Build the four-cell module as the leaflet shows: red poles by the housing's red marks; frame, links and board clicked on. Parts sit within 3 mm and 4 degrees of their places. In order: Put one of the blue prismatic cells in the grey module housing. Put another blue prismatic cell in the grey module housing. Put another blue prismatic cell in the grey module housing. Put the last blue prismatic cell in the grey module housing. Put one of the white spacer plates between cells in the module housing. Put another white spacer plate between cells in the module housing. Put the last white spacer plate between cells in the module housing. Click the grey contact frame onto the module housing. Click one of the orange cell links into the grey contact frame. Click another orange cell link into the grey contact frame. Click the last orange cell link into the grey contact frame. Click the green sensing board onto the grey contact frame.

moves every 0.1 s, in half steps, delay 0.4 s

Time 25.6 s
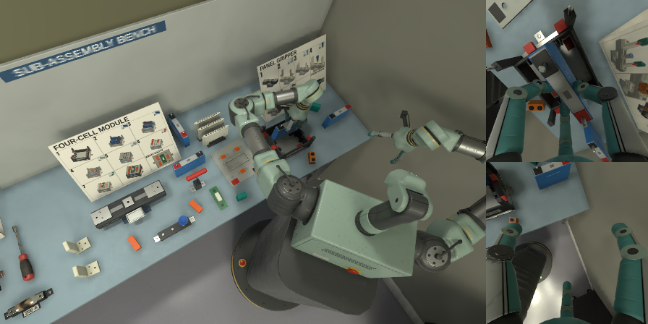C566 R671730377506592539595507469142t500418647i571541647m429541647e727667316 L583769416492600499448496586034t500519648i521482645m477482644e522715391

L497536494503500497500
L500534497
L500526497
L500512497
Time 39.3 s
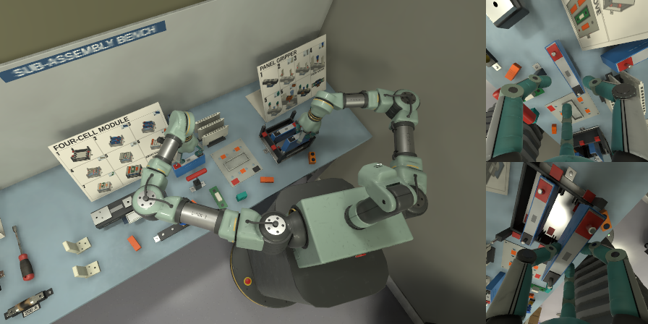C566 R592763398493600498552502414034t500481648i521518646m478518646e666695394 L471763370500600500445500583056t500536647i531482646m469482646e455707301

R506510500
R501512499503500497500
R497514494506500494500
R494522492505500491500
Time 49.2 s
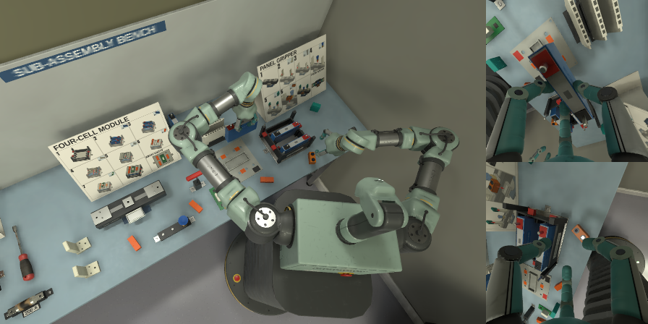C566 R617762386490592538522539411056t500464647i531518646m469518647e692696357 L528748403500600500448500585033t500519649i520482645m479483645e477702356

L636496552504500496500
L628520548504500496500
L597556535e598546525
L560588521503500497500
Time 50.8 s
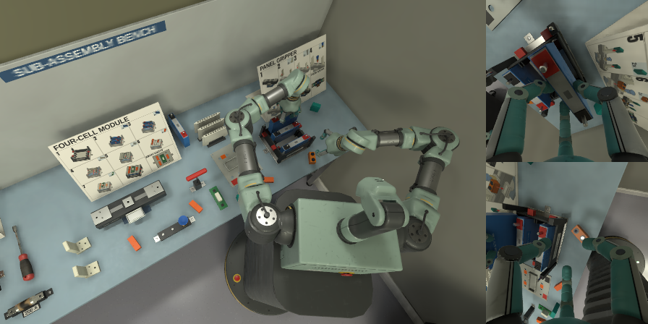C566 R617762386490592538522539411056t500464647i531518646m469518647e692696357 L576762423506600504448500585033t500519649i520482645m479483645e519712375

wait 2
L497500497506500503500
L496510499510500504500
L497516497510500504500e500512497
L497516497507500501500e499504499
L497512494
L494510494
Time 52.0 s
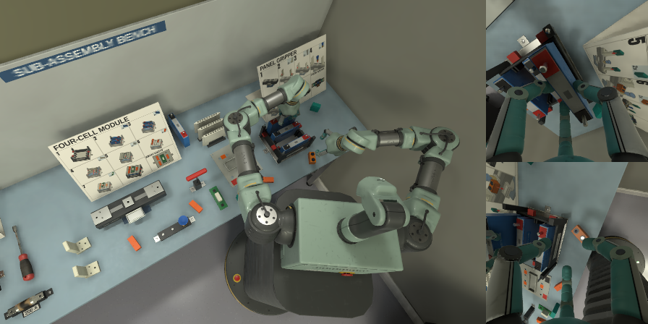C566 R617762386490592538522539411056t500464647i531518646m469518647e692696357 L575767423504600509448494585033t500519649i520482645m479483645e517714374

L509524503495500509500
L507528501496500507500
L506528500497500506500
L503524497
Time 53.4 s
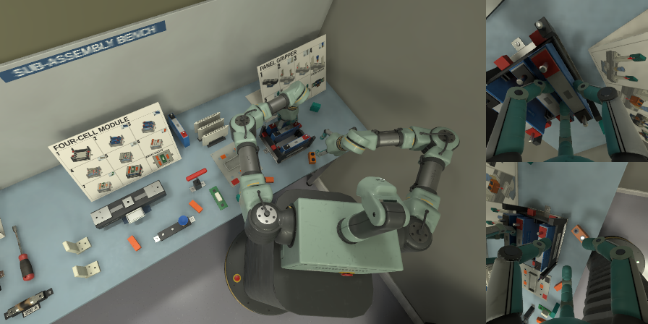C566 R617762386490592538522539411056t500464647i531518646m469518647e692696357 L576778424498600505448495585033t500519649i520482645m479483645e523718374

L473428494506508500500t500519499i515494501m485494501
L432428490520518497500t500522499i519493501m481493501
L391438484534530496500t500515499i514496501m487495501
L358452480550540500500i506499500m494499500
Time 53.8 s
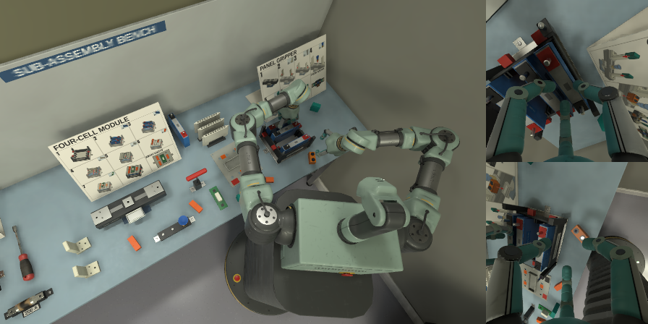C566 R617762385490592538522539411056t500464647i531518646m469518647e692696357 L576774424498600505449494586034t500520648i521482645m478483645e523716375

L344464478557546507500i500502500m501502500
L341474475544552517500i498502500m503503500
L341480478529554528500
L344486481512556537500
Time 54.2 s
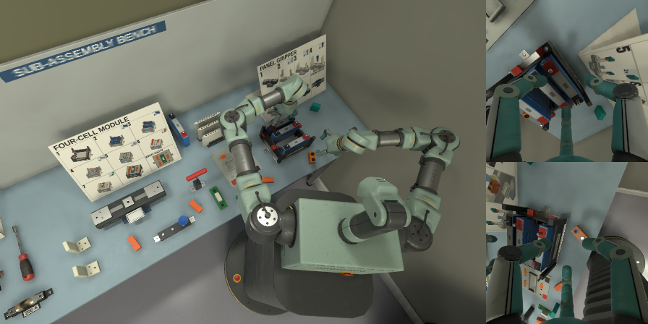C566 R618762386490592538522539411056t500464647i531518646m469518647e692696357 L567763423500599515457486589072t500541647i538476646m461476647e509710373

L344490484504556542500
L344492484497558544500
L344496484494558544500
L343498482491558544500
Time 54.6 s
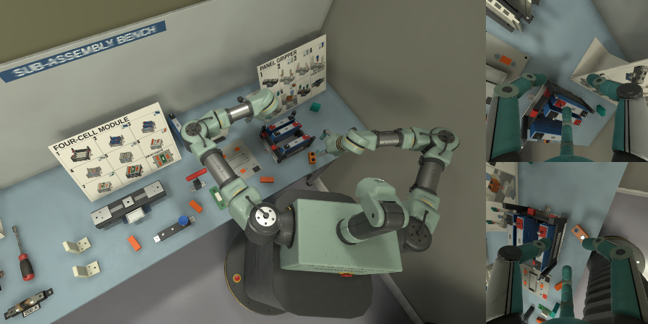C566 R617762385490592538522539411056t500464647i531518646m469518647e692696357 L540758420502591542486459590071t500543647i538478646m462478647e480709358

L343502482488558544500
L341506484475556537500
L346508488461552529500
L360512490448544517500
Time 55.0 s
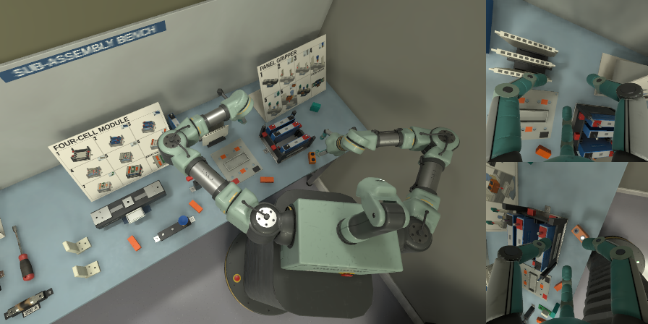C566 R617762386490592538522539411056t500464647i531518646m469518647e692696357 L513757418493590543527460588070t500543647i537478646m463479647e465703344

L377514493442538506500
L391518492442532497500
L397526492450528494500
L402534492460524492500
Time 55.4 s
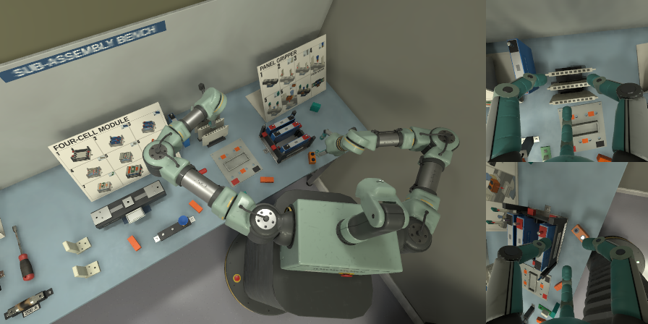C566 R617762385490592538522539411056t500464647i531518646m469518647e692696357 L485758416486593535562481576070t500543647i537478646m463479647e458700334

L426538493476518496500
L457536492487512499500
L484524493
hold
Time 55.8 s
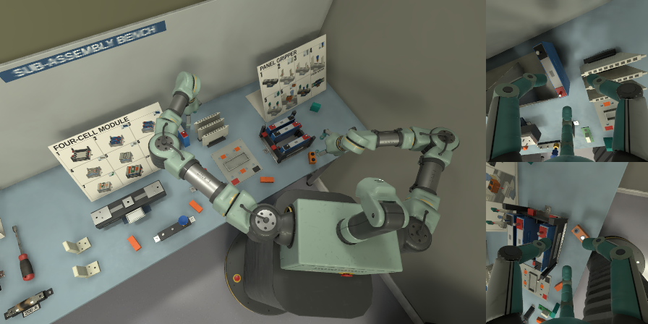C566 R617762386490592538522539411056t500464647i531518646m469518647e692696357 L464762414490599505577505564070t500543647i537478646m463479647e463697341

hold
hold
hold
hold
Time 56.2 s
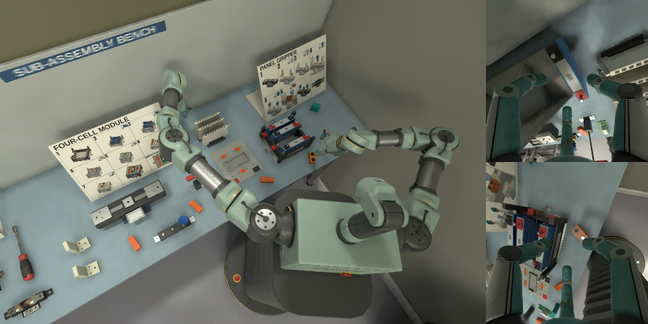C566 R617762386490592538522539411056t500464647i531518646m469518647e692696357 L454769413492600494582510557070t500543647i537478646m463479647e467700347

hold
L504496498
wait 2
L506496497
hold
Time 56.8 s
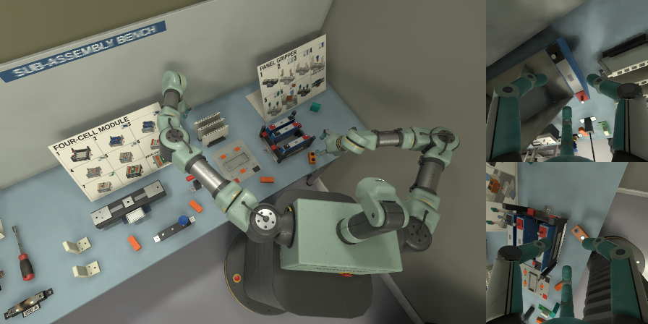C566 R617762386490592538522539411056t500464647i531518646m469518647e692696357 L454770413492599494582510556070t500543647i537478646m463479647e467700347

hold
L503514497
L503534497
L503550497500498500500
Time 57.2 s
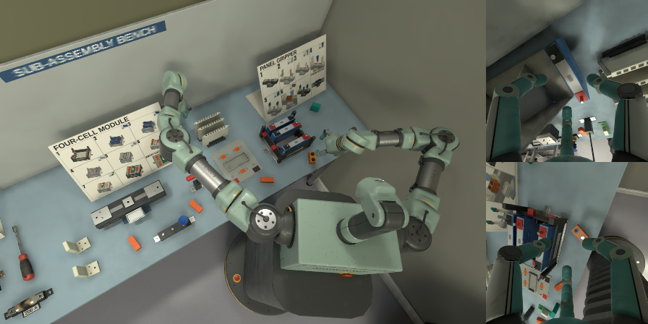C566 R617762386490592538522539411056t500464647i531518646m469518647e692696357 L454770413492599494582510556070t500543647i537478646m463479647e468700347

L503554497
L501546496
L503536494
L503520494
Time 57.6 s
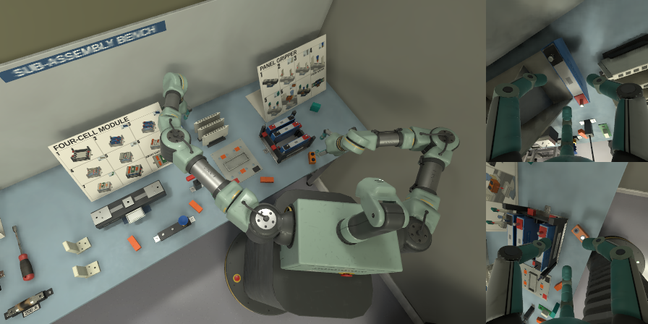C566 R617762386490592538522539411056t500464647i531518646m469518647e692696357 L454773413492599494582510556070t500543647i537478646m463479647e468701347

hold
L503500497
hold
hold
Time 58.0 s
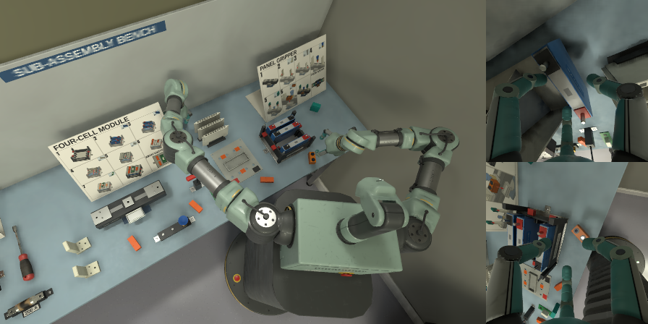C566 R617762386490592538522539411056t500464647i531518646m469518647e692696357 L454782413492599494581510557070t500543647i537478646m463479647e469706348

Lt500490500i492505500m509505500
Lt500487503i489507501m512507500
Lt500487503i489507501m512507500
Lt500485501i490506500m512507499
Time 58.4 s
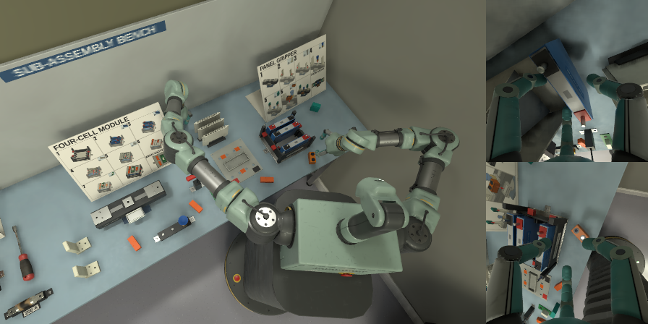C566 R617762386490592538522539411056t500464647i531518646m469518647e692696357 L454783413492599494581510557070t500543647i537478646m463479647e470707348

Lt500482498i488507499m512508499
Lm511508498
Lt500480495m511509498
Lt500476492i495507497m508511496
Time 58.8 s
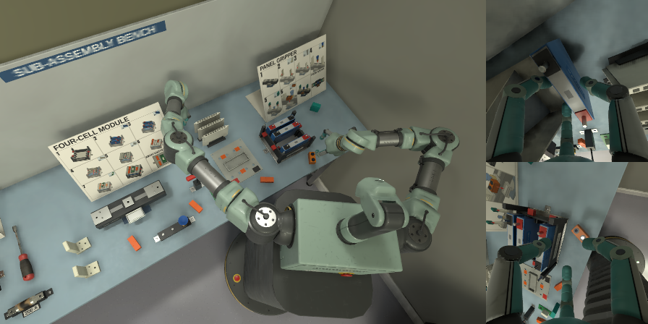C566 R617762386490592538522539411056t500464647i531518646m469518647e692696357 L454783413492599494581510557043t500528649i527485647m474485647e470707348

Lt500474489i497509496m506513495
Lt500471485i500512496m501516495
Lt500470483i502516495m498516495
Lt500470483i501516495m497515496
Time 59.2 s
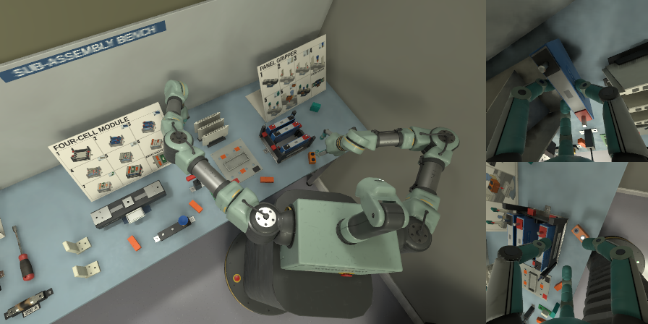C566 R617762386490592538522539411056t500464647i531518646m469518647e692696357 L454783413492599494581510557034t500522650i522484648m479484648e470707348

hold
L501490496
L501478496
L504456496501502501500
L508418497501504501500
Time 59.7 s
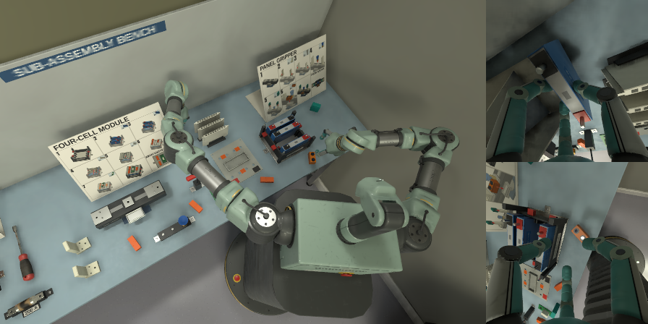C566 R617762386490592538522539411056t500464647i531518646m469518647e692696357 L455783414492600494582510557035t500519649i523482646m478482647e470707348

L518384495500508500500
L544362495500514500500
L573364493500520497500
L603380491498528496500
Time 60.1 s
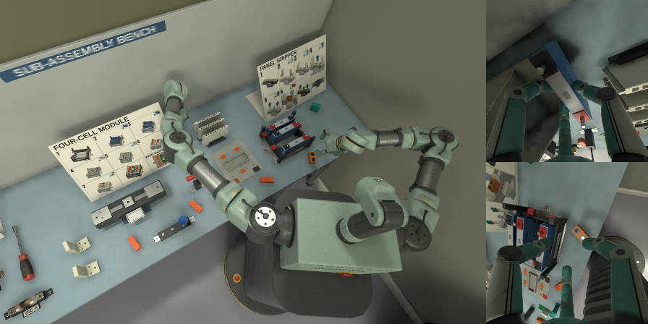C566 R617762386490592538522539411056t500464647i531518646m469518647e692696357 L454781413492600494582510557035t500518649i523482646m478481646e469706348

L620398490498534496500
L634414490500540494500
L640426490500546494500
L644436488500550492500
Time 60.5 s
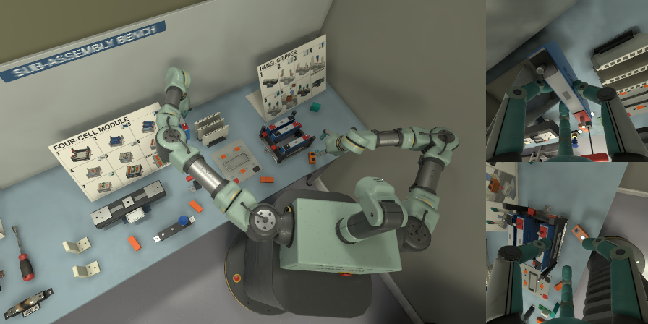C566 R617762386490592538522539411056t500464647i531518646m469518647e692696357 L460762413492600495586509551035t500518649i523482645m478481646e466695345

L645442490501554493500
L648448490501556493500
L648454490501558493500
L651460490501560493500
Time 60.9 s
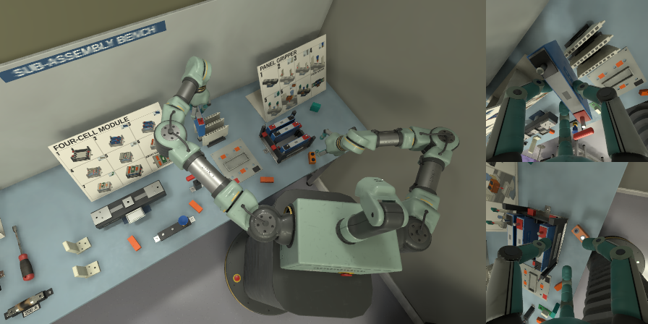C566 R617762386490592538522539411056t500464647i531518646m469518647e692696357 L481747412494600497595507530035t500518649i523482645m478481646e467687345

L651464490503562494500
L653470488503562494500
L653476488504562493500
L653482488504560493500
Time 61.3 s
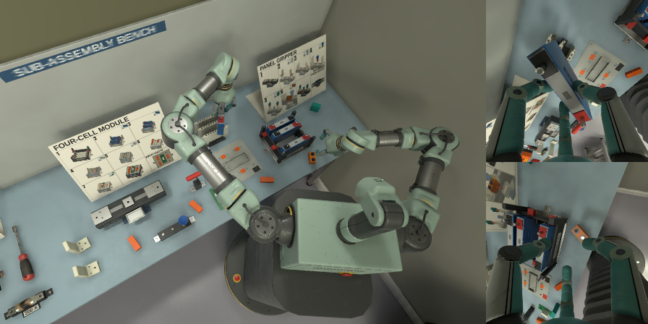C566 R617762386490592538522539411056t500464647i531518646m469518647e692696357 L506739411497600499600503498035t500518649i523482645m478481646e473683350

L653490488506558494500e588504556
L653496488504556496500
L653506488504554496500
L650518488504548496500
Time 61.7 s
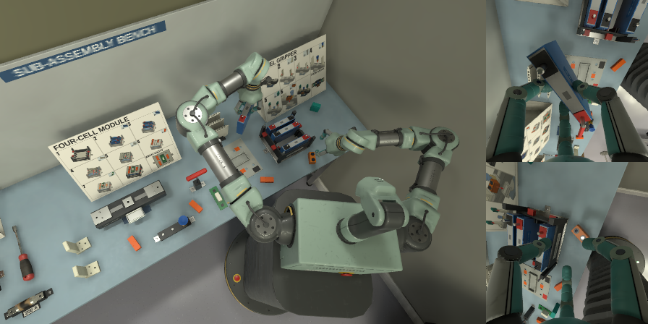C566 R617762386490592538522539411056t500464647i531518646m469518647e692696357 L532735410500600501592500462035t500518649i523482645m478481646e483679358

L645532490506544497500
L629558490506536497500
L605582492506528497500
L565596493503518497500
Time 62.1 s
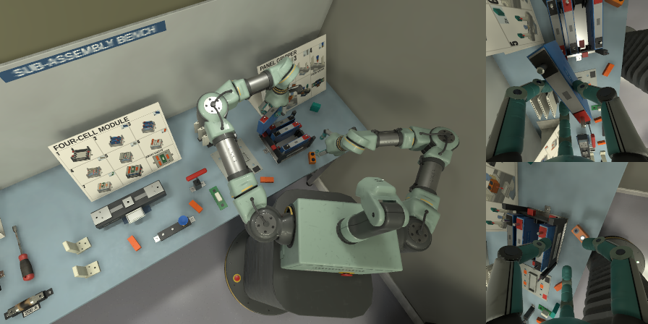C566 R617762386490592538522539411056t500464647i531518646m469518647e692696357 L558735408503600502574499433035t500518649i523482645m478481646e498680367

L530592495501512499500
L506568497501506499500
L496540496
L496514496
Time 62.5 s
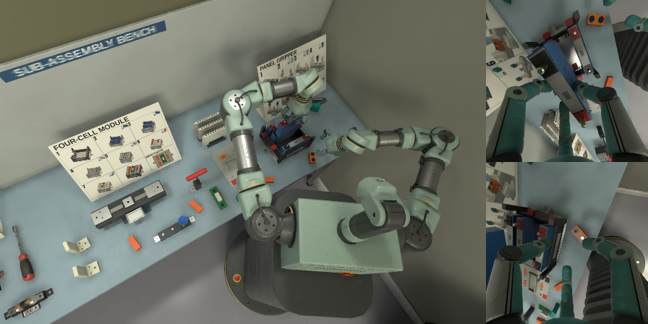C566 R617762386490592538522539411056t500464647i531518646m469518647e692696357 L583747407505600504555500417035t500518649i523482645m478481646e517688375

hold
hold
hold
hold
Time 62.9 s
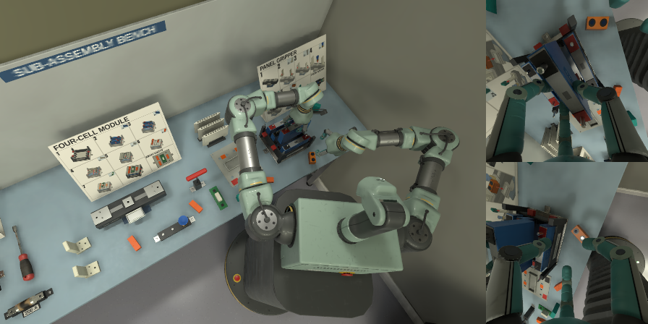C566 R617762386490592538522539411056t500464647i531518646m469518647e692696357 L586759407506600504552500414035t500518649i523482645m478481646e518694375

hold
L496494496
hold
hold
hold
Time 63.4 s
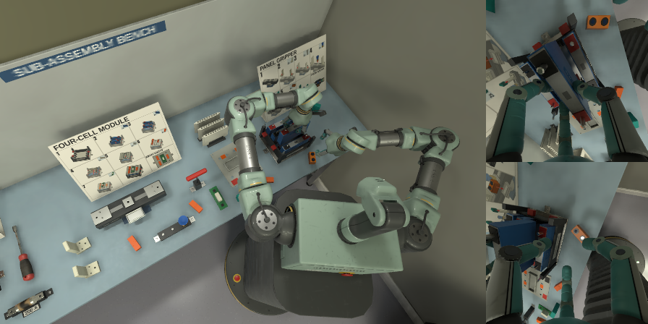C566 R617762386490592538522539411056t500464647i531518646m469518647e692696357 L586760407506600504552500415035t500518649i523482645m478481646e518695375

hold
L501502496501500501500
L503514494502500504500
L503522494
L501522496502500504500
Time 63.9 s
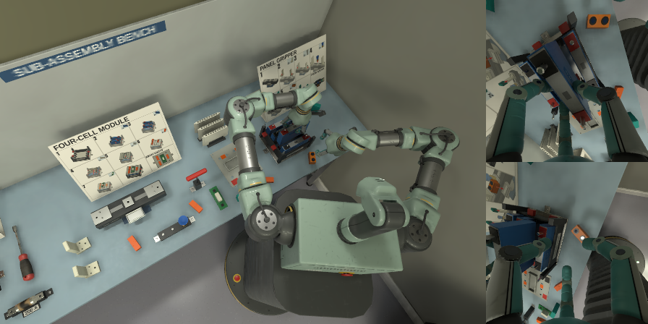C566 R617762386490592538522539411056t500464647i531518646m469518647e692696357 L585761407506600504552500415035t500518649i523482645m478481646e517695375

L498518496
L497514494
L494512492
L493510493
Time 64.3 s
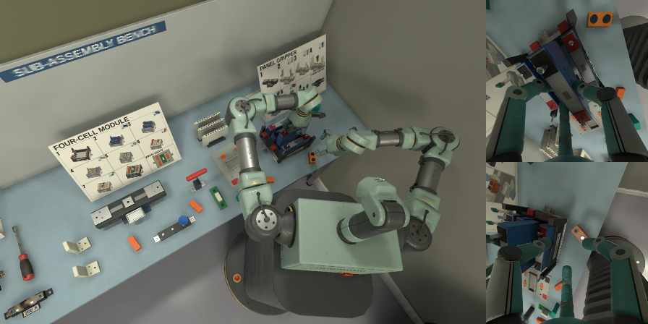C566 R617762386490592538522539411056t500464647i531518646m469518647e692696357 L586764406504600505552502415035t500518649i523482645m478481646e518696376

L497514497497500503500
L503518500497500506500
L507526501495500509500
L510530501495500509500
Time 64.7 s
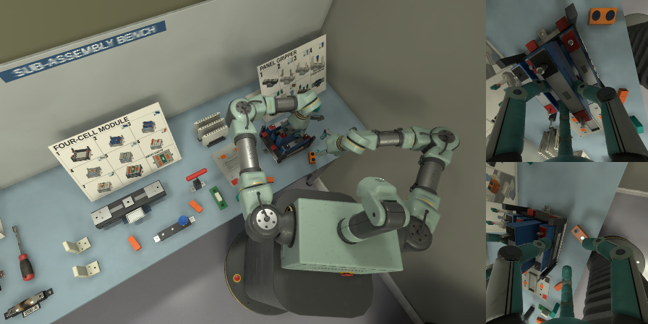C566 R617762386490592538522539411056t500464647i531518646m469518647e692696357 L585768406503600505552503415035t500518649i523482645m478481646e519698376

L506530500496500507500
L503524497e518528501
L500512497e508520500
L498502496
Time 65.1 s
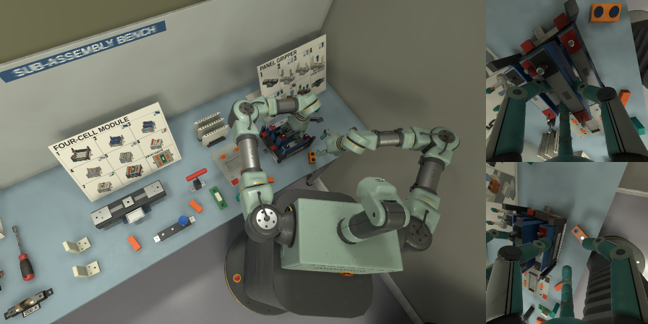C566 R617762386490592538522539411056t500464647i531518646m469518647e692696357 L586773407500600503552502415035t500518649i523482645m478481646e521700376

hold
hold
R504496482490500496500t500501500 L500494497t500496498i500504501m500504500
R508496463479500493500t500506499i494497499m506497499 L500490497t500499499i500501500m500501500
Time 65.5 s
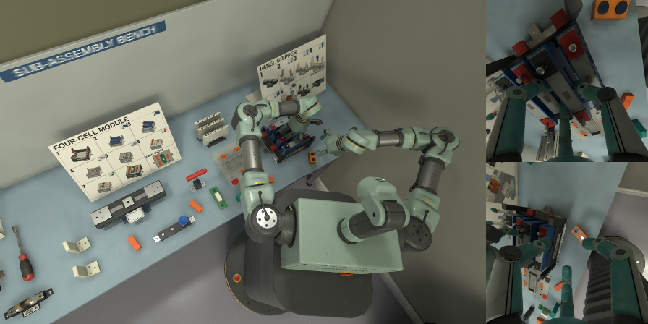C566 R617762386490592538522539411056t500464647i531518646m469518647e692696357 L586778407498600501552502415035t500518649i523482645m478481646e525704377

R511494442472500492500t500502500i499499500m502499500 L500478497t500501500i501500500m499500500
R514496430470500491500t500506498i493496498m508496498 L496462496t500501500i502499499m498499500
R515496432476500493500t500499500i501501500m499501500 L480448498t500506500i504497500m496498500
R514498442 L456438500503500500500t500518498i513495500m488495500
R508498463t500497501i503502501 L414440500515500495500i512497501m489498500
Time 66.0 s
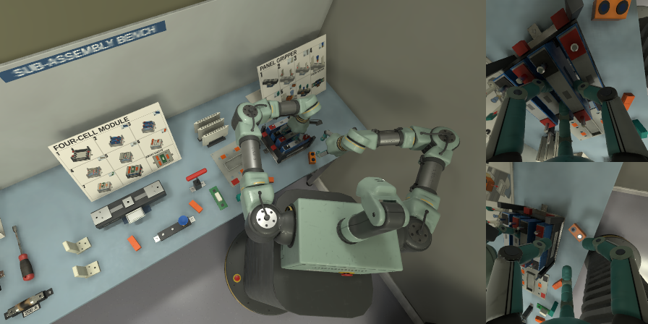C566 R618762383491594534523535409054t500465647i530517646m469518647e692695357 L586778407498600502552502415037t500520649i523481646m478481646e525704377

R502498480i502501501 L374450499531500491500i508499501m492500500
R498498493499500499500 L343466496551500488500t500503499i502502500m499503500
L330476495561500489500i497503500m502503500e307508412
R497496497 L330484492552498497500i496503500
